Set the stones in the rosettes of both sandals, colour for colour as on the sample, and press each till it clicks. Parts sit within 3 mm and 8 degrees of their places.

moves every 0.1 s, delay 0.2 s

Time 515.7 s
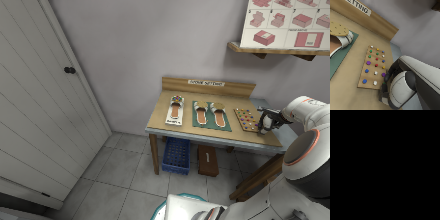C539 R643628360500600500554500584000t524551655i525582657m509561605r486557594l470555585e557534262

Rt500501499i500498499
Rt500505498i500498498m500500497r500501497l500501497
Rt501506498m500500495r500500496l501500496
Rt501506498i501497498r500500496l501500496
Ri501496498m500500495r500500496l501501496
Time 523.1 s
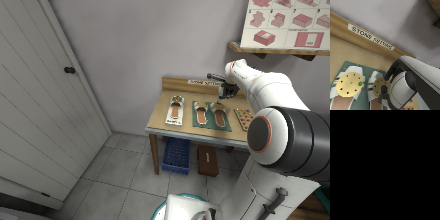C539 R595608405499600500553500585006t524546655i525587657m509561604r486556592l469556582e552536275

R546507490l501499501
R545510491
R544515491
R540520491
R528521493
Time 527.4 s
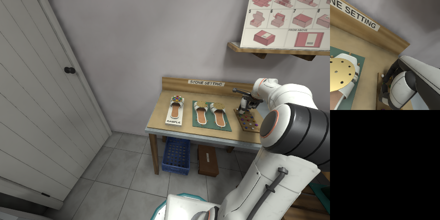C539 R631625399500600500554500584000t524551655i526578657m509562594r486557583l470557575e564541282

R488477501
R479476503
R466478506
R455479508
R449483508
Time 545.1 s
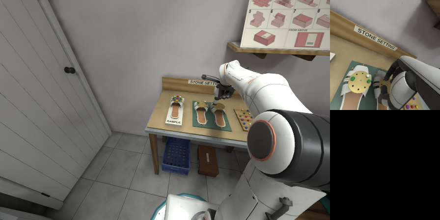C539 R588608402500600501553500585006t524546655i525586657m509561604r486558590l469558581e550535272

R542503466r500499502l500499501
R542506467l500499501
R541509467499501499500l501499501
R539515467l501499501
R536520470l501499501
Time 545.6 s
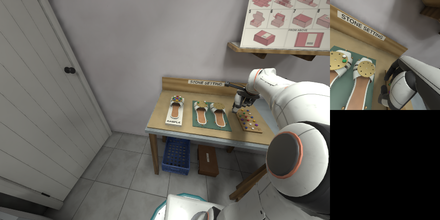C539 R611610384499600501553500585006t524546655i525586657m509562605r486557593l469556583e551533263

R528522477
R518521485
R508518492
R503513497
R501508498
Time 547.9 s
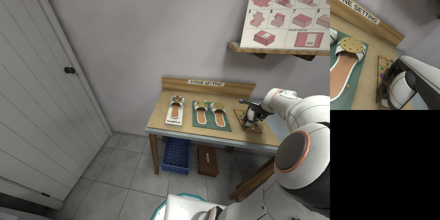C539 R627625372500600500554500584006t524546655i525586657m509562605r486557594l470555584e553534262

R500501500t500504500i501494500
Rt500498500i501494500
Ri501494499
Rt500501499i500498499
Rt501505498i500498498m500500497r500501497l500501498
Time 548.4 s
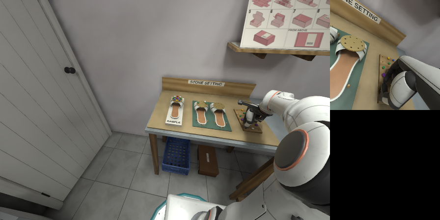C539 R627627372500600500554500584000t524551655i526579658m509562605r486557594l470555584e554534263

Rm500499495r500500496l501500496
Rt501505498i501496498r500500496l501501496
Rm500500495r500500496l501501496
Rm500500495r500500496l501501496
Rr500500496
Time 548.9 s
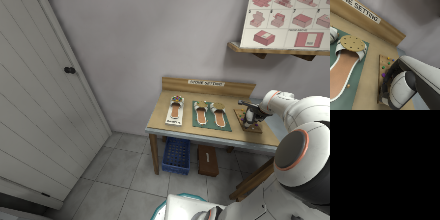C539 R627627372500600500554500584000t524551655i526578657m509561601r486557590l470556581e554534262

R500497500t500505498m500500496r500501496l500501497
R500495500
R500492499m500501497r499501497l500501497
R499490499
R498486500i500496498m500502498r499502498
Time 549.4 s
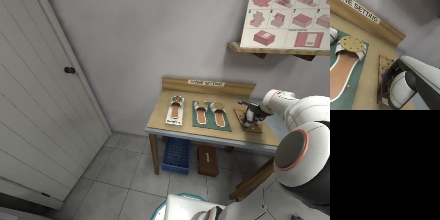C539 R627627372500600500554500584000t524551655i526578657m509561594r486558584l470558576e554534262

R496483502t500503499i500497499m500501500r500502500l500500501
R491480505m500500502r500501502l500500502
R484480508i501497498m500499503
R474479513m500500503r500499502l501499502
R466479518
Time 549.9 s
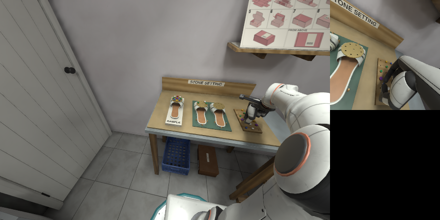C539 R625619373500600500554500584000t524551655i526578657m509563593r486560583l469558575e552533261

R461483521
R460487521t501504498
R458491521i500496498m500500499r500501499
R458494522t501505498m500500498r500501498l500501499
R458496522m500500497r500501497l500501498
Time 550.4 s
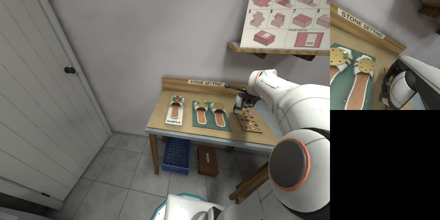C539 R607609383501600500554500584000t524551655i526578657m510563596r486559585l470557577e549533259

R458498522500499501500l500501498
R458500522
R458501522m500501499l501500499
R459504522
R460506521
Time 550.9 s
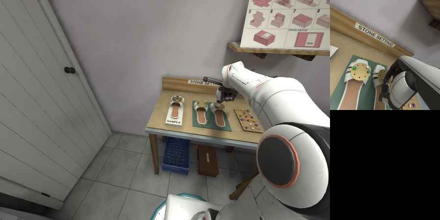C539 R583608395501600499553500585000t524551655i526578657m510563593r486559582l469558575e548534264

R468507517
R477507511
R485507507
R492505503
R497504501t500504498
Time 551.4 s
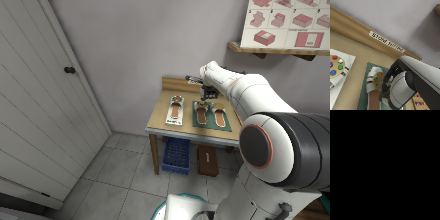C539 R564611405501600499553500585000t524551655i526578657m510564592r486559582l470558574e546535272

R500502500t500503499i500497499m499499502r499500501l500500501
R500501499m499499503r500500502l500499502
Rm500499503r500500503l501499503
Ri501497498m500500503
hold
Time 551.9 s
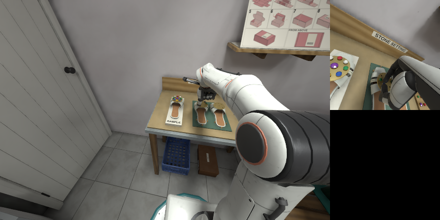C539 R562613406500600499553500585000t524551655i526578657m509563593r486559583l469558575e545535273

hold
hold
R501498499
R502498499
hold
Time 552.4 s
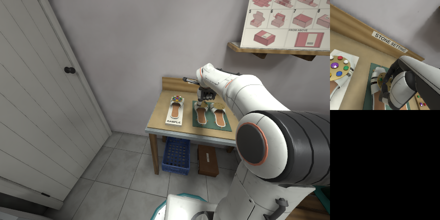C539 R562613406500600500553500585000t524551655i526578657m509563596r486559585l470557577e545535273

hold
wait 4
R499501499
R497503499
R498503499
R500502499
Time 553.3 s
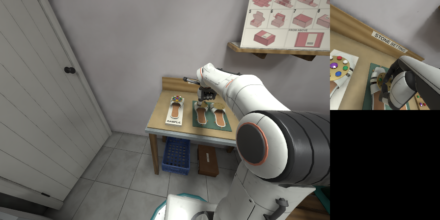C539 R562613406500600500553500585000t524551655i526578657m509563596r486559585l470557577e545535273

R500501499
R500501499
R500501499
hold
R500501499
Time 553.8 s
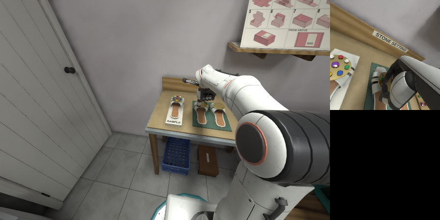C539 R561615406500600500553500585000t524551655i527578657m509563596r486559585l470557577e545535273

hold
hold
Rt501504498
Rm500500499r500500499
Rt501505498m500500498l500501499
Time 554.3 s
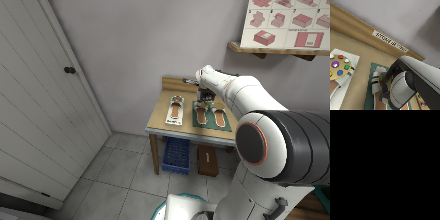C539 R561615406500600500553500585000t524551655i527578657m509563596r486559585l470557577e545535273

Rm500500497r499500497l500501498
R500500499t500503499i500498500m500500499r500500499l500500499
Rt500499500i500499500m500500502r500500501l500499501
R500499499i500501500
Rt500498500i500502500
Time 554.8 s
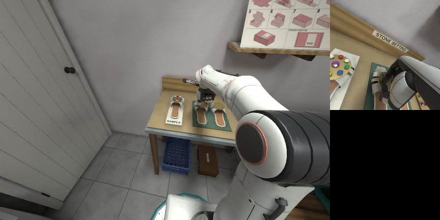C539 R561615406500600500553500585000t524551655i526578657m509563594r486559583l469558576e545535273

R500497499t500497500i500503500
R501495499t500496500i500504500
R503493499t500496500i499508500m500500503r500500503l501500502
R507491499t501499500i499506500r500498504
R513489499m500499507r500498506l500500502
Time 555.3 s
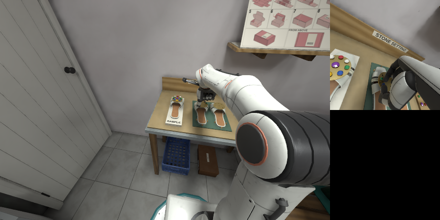C539 R561614406500600500553500585004t524547655i526581657m509563596r486559585l469557577e545535273

R520489499l500500502
R530491499t500500499m500499505l500500502
R541493498m500500503r500500503l500500502
R549494498l500500502
R553495498l500500502
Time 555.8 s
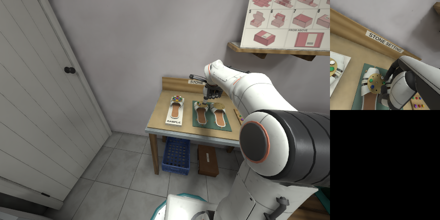C539 R572609406500600499553500585006t525547655i526587657m509561604r486557592l469557581e547535273

R554497498
R554499498l501499501
R554501498l501499501
R554503497501501499500
R553505497l500499501
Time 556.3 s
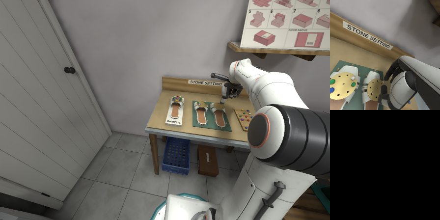C539 R598608406499600499553501585006t525546654i526587657m509561605r486557594l469557583e553537277

R553506498l500500501
R552511498
R550516498
R542519498
R531520498
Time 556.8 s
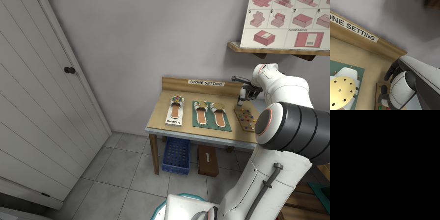C539 R630613406499600499553501585006t525546654i526587657m509561605r486557594l470556585e564542285

R518517499
R508513499
R503509499
R500506499
R499504499
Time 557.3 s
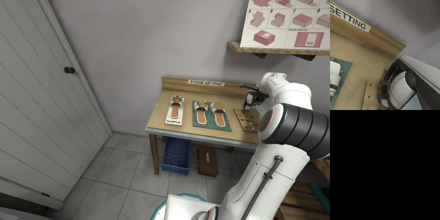C539 R643622405500600500553500584006t525546654i526587657m509561605r486557594l470556585e571546290

hold
hold
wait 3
R499499500
hold
hold
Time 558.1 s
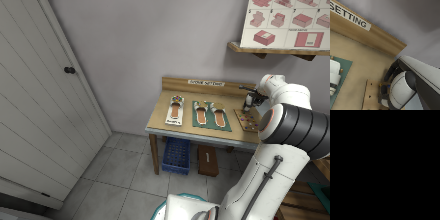C539 R643624405500600500554500584006t525546654i526587657m509561605r486557594l470556585e572546290

R499499499
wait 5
R498506500t500505500i500494499
R496512501
R497510501i500495500
Rt500503500i501495500
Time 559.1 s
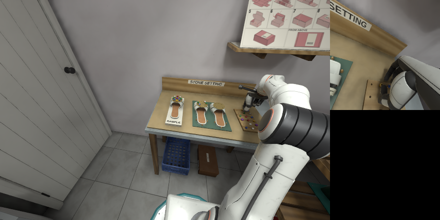C539 R642625406500600500554500584005t525547654i525586657m509561605r486557594l470556585e571547290

Rt500498500i501495500
Ri501495500
Ri500495500
Rt500503499i500499499m500500499r500500499l501500499
Rt500506499i500498498m500500496r500500496l501500496
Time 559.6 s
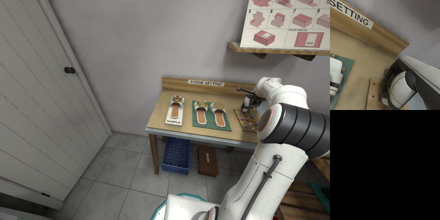C539 R642628406500600500554500584000t525550655i526578657m509561605r486557594l470556585e571547290

Rm500499495
R499499499i501496498m500500495r500500496l501500496
Rm500500495r500500496l501501496
Rt500503499i500498499m500500495r500500496
R500497499m500501496r499501497l500501497
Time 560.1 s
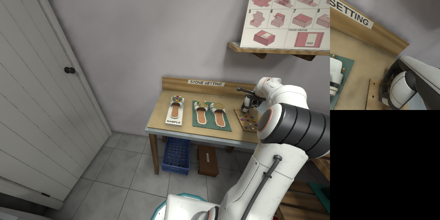C539 R642627406500600500554500584000t524550655i526578657m509561601r486557590l470556581e571547290

R500494499i500497499r499502498
R500491499m500501500
R499490499
R498486499
R495482499
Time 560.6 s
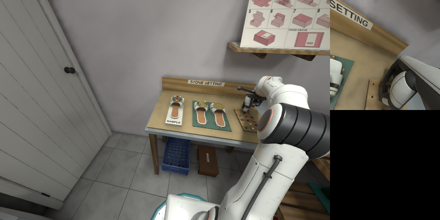C539 R642626406500600500554500584000t524550655i526578657m509562595r486558585l470557577e571547290

R488479499l500500501
R481478499
R469477499
R459479499
R454483498
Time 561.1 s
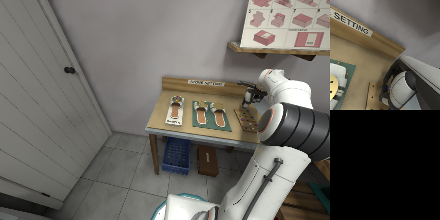C539 R637616406500600500554500584000t524550655i526578657m509562596r486559586l469557577e568544287

R452487498i501497498
R452491498t501504498l501500499
R451493498t501505498i501495498m500500499r500501498
R451496498m500500498r500501497l501501498
R450497498m500501497l500501498
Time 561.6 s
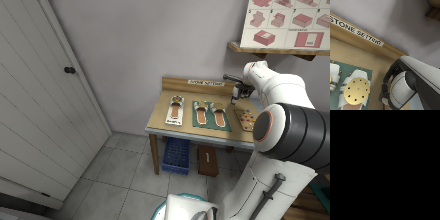C539 R612608405501600501554499584000t524550655i526578657m509562596r486559586l469557577e557538279

R451499498499499501500m500501497r500501498l500501498
R451501498r500501498
R451504498
R453505498
R461507498
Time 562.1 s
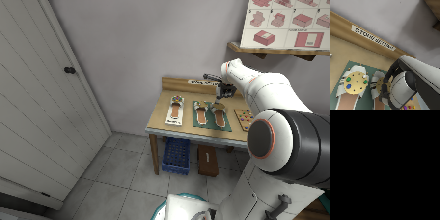C539 R586608404501600500553500585000t524550655i526577658m510563592r486560582l469558575e550535272

R473507499
R483507499
R491506499
R496505499
R499503499
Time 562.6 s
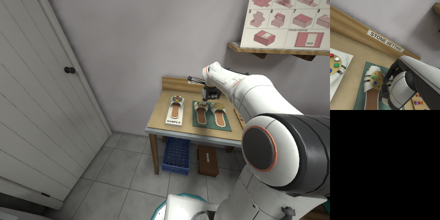C539 R567611403501600500553500585000t524550655i526577658m510563592r486560582l469558574e546535270

hold
R500499499
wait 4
R501499499
hold
R501499499
hold
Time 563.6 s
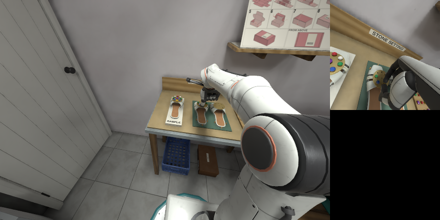C539 R566613403500600500553500585000t524550655i526577658m510563592r486560582l469558574e546535270

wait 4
R500501500
R499503500
R499503500
R499502500
R500502499
hold
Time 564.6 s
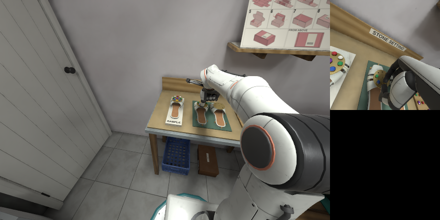C539 R566614404500600500553500585000t524550655i526577658m510563592r486560582l469558574e546535271

R501501499i500497498
Rt500504498m500500501r500500501l501500501
R500500498m500499503r500499502l501499502
Rr500499503l501499503
Rm499499503
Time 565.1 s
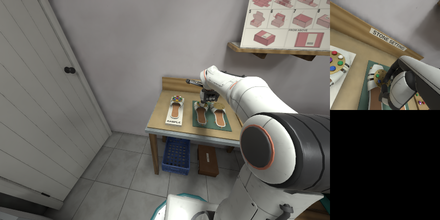C539 R566615404500600500553500585000t524550655i526577657m510563592r486560582l469558574e546535271

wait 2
Rt500502499i500499499
R501499499t500499500i500499500m501500499
Ri500501500
R500497499t500498500i500502500
R500496499t500497500i500503500
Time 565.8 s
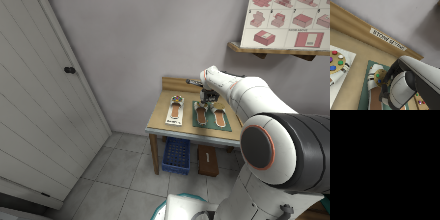C539 R566615403500600500553500585000t524551655i526578657m509562596r486559585l470557577e546535271

R501494499t500495500i499508500m499500503r500499502l500499502
R504492498m499498505r500498504l501498504
R508489498t500499500m500498505r500497505l501498504
R515489496m500499505r500498504l501499504
R522491494r500500503
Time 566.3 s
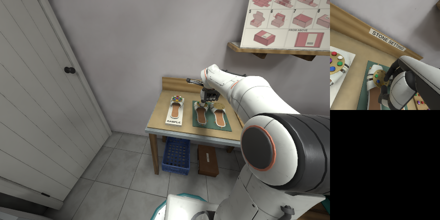C539 R566613403500600500553500585006t524546655i525585657m509561597r486558587l469556579e546535270

R533492492m500500503r500500503l500500502
R541493490m500501503l500500502
R547494489r500500502
R549496488
R549498488m499501502
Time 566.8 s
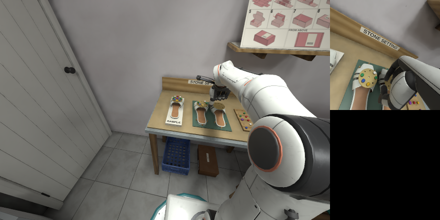C539 R578609401500600500553500585006t524546655i525587657m509560603r486556592l470555583e548534269

R549500488
R549503488
R549505488m500501500
R549507488501501499500
R548510488
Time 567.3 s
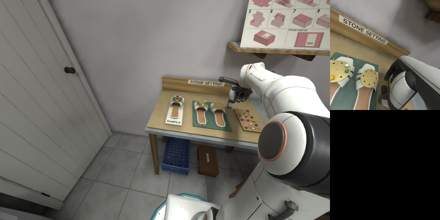C539 R608609395499600499553501585007t524546655i525587657m508561605r486557594l470555584e553535270

R545515489
R542519490
R533520492
R521520494
R509516496
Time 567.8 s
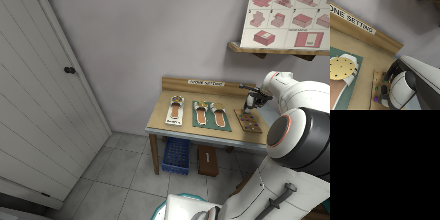C539 R633616389499600500553500585007t524546655i525587657m509562605r486557594l470555584e562538275

R503511498
R501507499
R500504499
hold
hold
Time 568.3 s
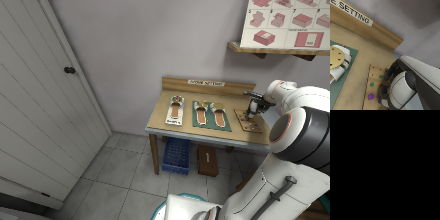C539 R639624388500600500553500585007t524546655i525587657m509562605r486557594l470555584e565539277

hold
hold
R499500499
hold
hold
R499499499
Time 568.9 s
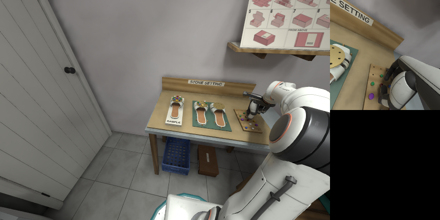C539 R639625388500600500554500584007t524546655i525587657m509562605r486557594l470555584e565539277

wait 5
R498505500t500505500i500494500
R498509501
R498507501i501494499
R499501500t500503500i501494499
Rt501498500i501494499
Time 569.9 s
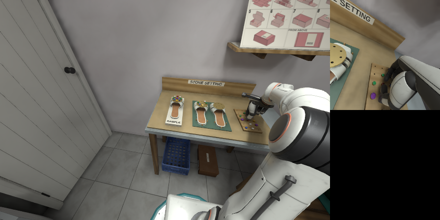C539 R639627388500600500554500584002t524550655i525583658m509562605r486557594l470555584e565539277

Ri500495500
Rt500500499i500498500
Rt500504499i500498499m500500499r499501499l500500499
Rt500506498i501497498m500500495r500500496l501500496
Rl501501496
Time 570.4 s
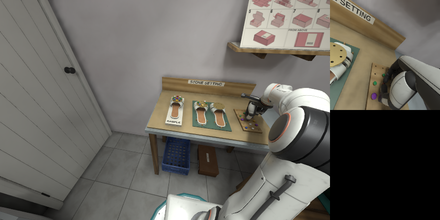C539 R639628388500600500554500584000t525549655i526577657m509562605r486557594l470555584e565539277

Ri501496498m500500495r500500496l501501496
Rm500500496r500500496l501501496
Rm500500496r500500496
R500497499m500500496r500501496l500501497
R500494499m500500496r500501496l500501497
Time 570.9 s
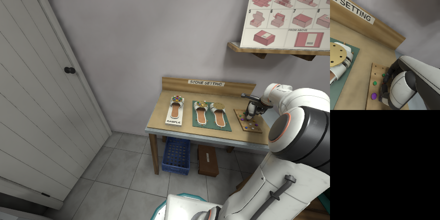C539 R639628388500600500554500584000t524550655i527577657m509562599r486557588l470556579e565539277

R500491499
R499490500t501505498m500501497r499501498l500501498
R498486500
R495483501r499502499l500501499
R490479503
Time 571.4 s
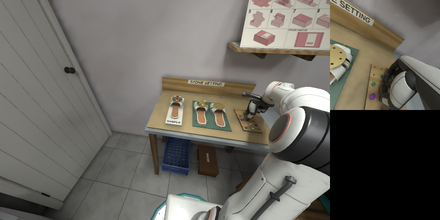C539 R639625388500600500554500584000t524550655i527577657m509562593r486558583l470558575e564539277

R483478507
R472477511
R463479515
R458483517
R455486518
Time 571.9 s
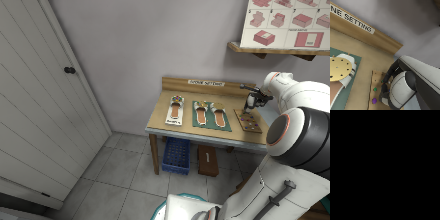C539 R633615391500600500554499584000t524550655i527577657m509563592r486559582l469559574e561537275

R455491518
R455493518
R455496518
R454497519500499501500
R455500518
